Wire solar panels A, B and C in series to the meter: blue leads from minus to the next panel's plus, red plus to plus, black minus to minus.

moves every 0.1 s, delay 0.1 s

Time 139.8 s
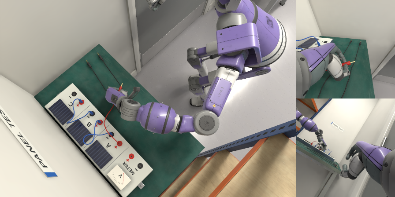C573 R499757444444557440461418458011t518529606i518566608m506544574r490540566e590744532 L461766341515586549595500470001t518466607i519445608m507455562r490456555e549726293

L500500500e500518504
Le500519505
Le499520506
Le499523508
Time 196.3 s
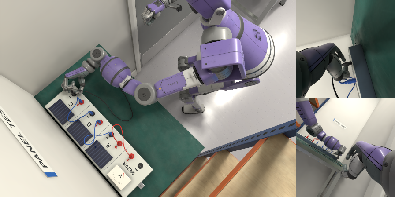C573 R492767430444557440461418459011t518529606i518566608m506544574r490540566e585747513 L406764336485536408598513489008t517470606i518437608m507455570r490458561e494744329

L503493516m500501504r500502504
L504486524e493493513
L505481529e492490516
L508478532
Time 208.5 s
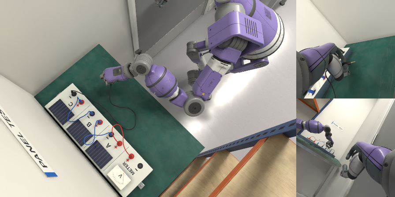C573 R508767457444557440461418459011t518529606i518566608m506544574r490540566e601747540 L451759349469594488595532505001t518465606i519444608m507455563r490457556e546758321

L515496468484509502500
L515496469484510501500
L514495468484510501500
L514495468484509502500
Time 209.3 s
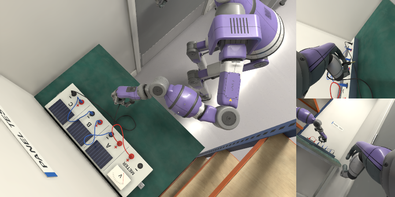C573 R508767457444557440461418459011t518529606i518566608m506544574r490540566e601747540 L463755319454577456588530462001t518465606i519444608m507455563r490457556e573736301

L515497466483509502500t501488494i502512493r500500499e528508503
L515496467483509502500
L515497467483509502500
L515497468484509501500
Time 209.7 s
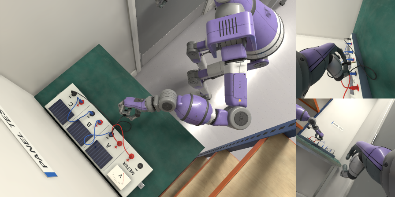C573 R508767457444557440461418459011t518529606i518566608m506544574r490540566e601747540 L469753305445563446580520443001t517465606i523444608m507455563r490457556e585739302

L514497468484508501500
L512497473486507502500t505487493
L509498479489506501500
L505498487493503500500
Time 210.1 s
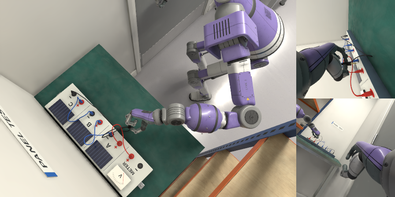C573 R508767457444557440461418459011t518529606i518566608m506544574r490540566e601747540 L474751291436549440572508431000t516465606i524446608m507455563r490457555e594738303

L502499494497501500500
L501500498499501501500
L501500499
hold
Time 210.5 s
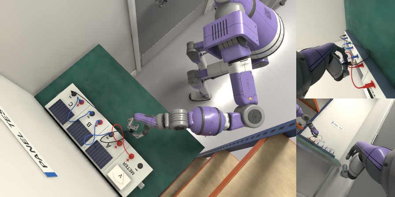C573 R508767457444557440461418459011t518529606i518566608m506544574r490540566e601747540 L475750288434544440569504428000t516465607i524446608m507455563r490457555e596737303

Lt506487493i497511493
hold
hold
Li501510494e496511503
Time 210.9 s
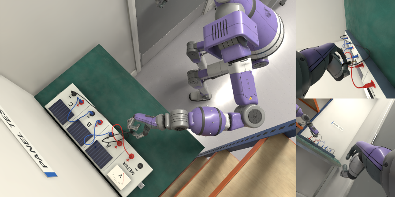C573 R508767457444557440461418459011t518529606i518566608m506544574r490540566e601747540 L476750288434544440569505428000t519465606i520445608m507455563r490457555e596737303

Le494525508
Le491531511
Le489532512
Lt501488494i500512492e487531514
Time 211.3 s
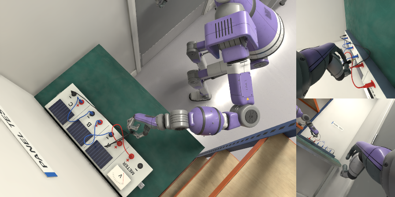C573 R508767457444557440461418458011t518529606i518566608m506544574r490540566e601747540 L476750288434544440569505428000t521465606i521444609m507455563r490457555e594745306

Le484532516
Le481531517
Li502511493e479530519
Le476527521
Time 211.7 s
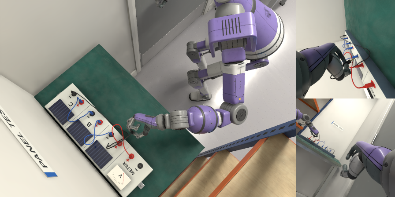C573 R508767457444557440461418459011t518529606i518566608m506544574r490540566e601747540 L476750288434544440569504428000t521465606i519444608m507455563r490457555e587759313

Le473526522
Le471523523
Le470520523
Le470516523
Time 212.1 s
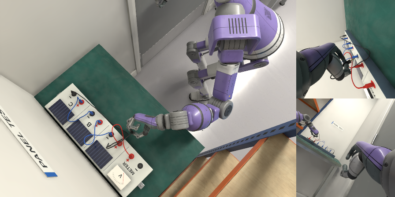C573 R508767457444557440461418459011t518529606i518566608m506544574r490540566e601747540 L476750288434544440569505427000t521465606i519444609m507455563r490457555e576771322

Le481509514
Lt500488494
hold
hold
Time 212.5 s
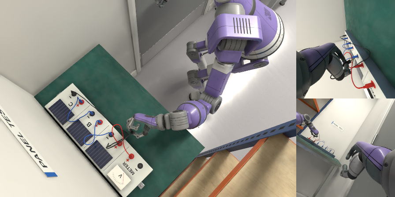C573 R508767457444557440461418459011t518529606i518566608m506544574r490540566e601747540 L475750288434544440569505428000t521465606i519444609m507455563r490457555e568775329

hold
hold
L504498492499500499500
L509497482
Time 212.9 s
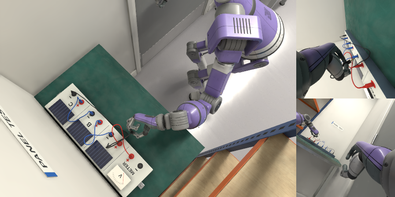C573 R508767457444557440461418459011t518529606i518566608m506544574r490540566e601747540 L476750288434544440569504428000t520465606i519444609m507455563r490457555e568775329

L515496471
L519496463e504490488
L521496457
L519497456
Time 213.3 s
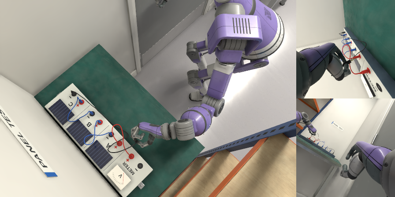C573 R508767457444557440461418459011t518529606i518566608m506544574r490540566e601747540 L482749276434544439569503428000t520465606i519444609m507455563r490457555e570771324

L510503456t499489494
L498510461
L493517475t500487493i503512491
L494521488t501485492i504515490
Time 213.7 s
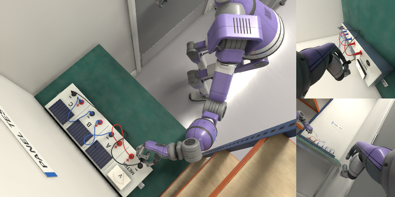C573 R508767457444557440461418459011t518529606i518566608m506544574r490540566e601747540 L485750257434545440568504427000t519465606i519444609m507455563r490457555e570764317

L497518497i503514490
L499510500t500489494i502511493r500499500
hold
Li501512492
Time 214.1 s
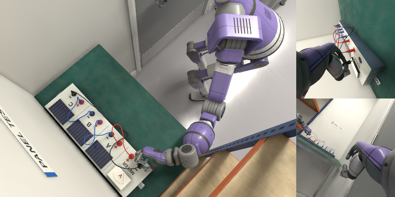C573 R508767457444557440461418459011t518529606i518566608m506544574r490540566e601747540 L484757254434544439569503428000t519465606i520444608m507455563r490457555e569765317

hold
Lt504488494
hold
hold
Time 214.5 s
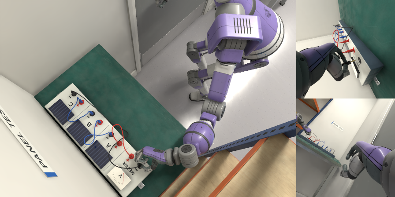C573 R508767457444557440461418459011t518529606i518566608m506544574r490540566e601747540 L484757254434544439569503428000t518465606i519444608m507455563r490456555e569765318

hold
L499502499499500502500
L498504498498500504500
L497505497497500505500
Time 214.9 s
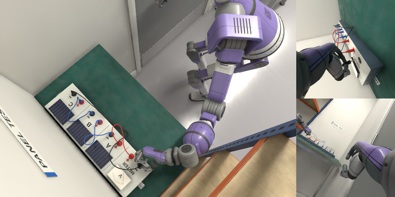C573 R508767457444557440461418459011t518529606i518566608m506544574r490540566e601747540 L484757254434543439569503428000t519465606i519444608m507455563r490456555e569765318

L497504497497500505500
L498502498
L499502499499500502500
hold
